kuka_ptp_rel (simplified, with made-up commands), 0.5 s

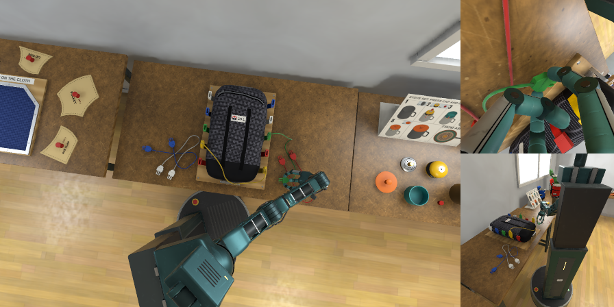R joints -15 41 52 1 -93 -146, 486 170 36, -62 21 -76, -72 23 65, 36, tips 0 29 106, 21 12 157, -22 12 157. Torso joints 676. Base. Camera 205 205 1524, 2 12 -99, 96 -28 -1

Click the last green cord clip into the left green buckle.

PTP_REL {A1 2.20, A2 7.38, A3 4.48, A4 13.75, A5 -11.61, A6 13.88}
GRIP(21.0)
